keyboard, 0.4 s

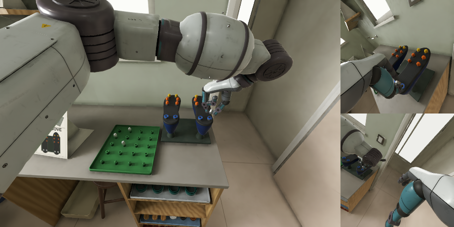R 449 45 202, 0 100 0, 5 0 100, 119, tips 21 -14 152, 30 130 154, 6 130 155. L 172 314 454, -2 100 1, 86 2 -51, 2, tips 22 -42 152, 24 -74 154, 9 -56 78. Base. Head 3 36. Camera 514, 0 59 81, 100 0 0

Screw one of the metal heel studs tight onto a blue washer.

L> f11 x2
